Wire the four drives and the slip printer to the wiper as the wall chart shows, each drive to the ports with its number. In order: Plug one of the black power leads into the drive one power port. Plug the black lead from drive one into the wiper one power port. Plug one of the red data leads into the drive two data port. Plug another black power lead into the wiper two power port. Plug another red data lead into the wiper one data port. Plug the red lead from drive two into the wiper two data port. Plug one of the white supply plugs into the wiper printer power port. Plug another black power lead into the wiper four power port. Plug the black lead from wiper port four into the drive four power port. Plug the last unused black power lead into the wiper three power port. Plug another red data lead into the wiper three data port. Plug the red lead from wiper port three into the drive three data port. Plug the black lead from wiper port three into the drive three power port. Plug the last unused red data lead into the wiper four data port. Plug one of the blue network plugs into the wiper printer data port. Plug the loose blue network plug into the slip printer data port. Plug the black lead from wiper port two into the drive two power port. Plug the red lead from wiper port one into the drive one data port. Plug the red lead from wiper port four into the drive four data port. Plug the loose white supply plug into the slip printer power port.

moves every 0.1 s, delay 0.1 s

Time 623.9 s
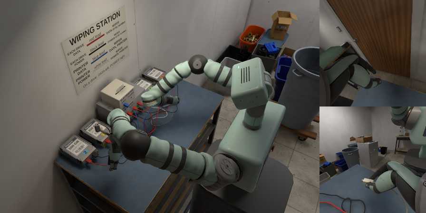C546 R515747502511566574599498487000t513532604i513550605m506538553e543678485 L446737392467594490472501596008t513475605i513446605m505464563e480660363

R470491495500470501500
R470490495500470501500
R469490495500469500500
R467490494500469500500
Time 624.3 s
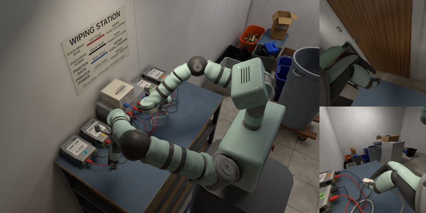C546 R501744501481566573596498527000t513532604i513550605m506538553e542673478 L446737392467594490472501596008t513475605i513446605m505464563e480660363

R464489494500470501500
R461489495500470501500
R457492496500471501500e500503504
R455497498500474501500
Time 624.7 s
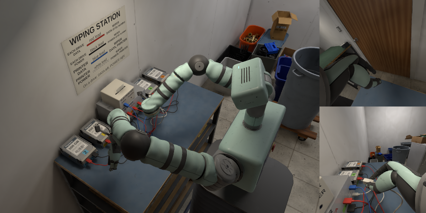C546 R483740498451566557574497567000t513532604i513550605m506538553e542671477 L446737392467594490472501596008t513475605i513446605m505464563e480660363

R465507502500483501500
R478514504499492501500
R490510503499497501500
hold
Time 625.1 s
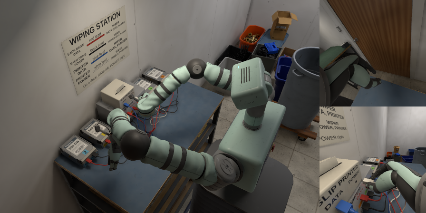C546 R468743498441566546559497581000t513532604i513550605m506538553e540678476 L446737393467594490472501596008t513475605i513446605m505464563e480660363

Rt502520491i504478490
Rt502513495i503485494
Rt501510497i502488496
hold
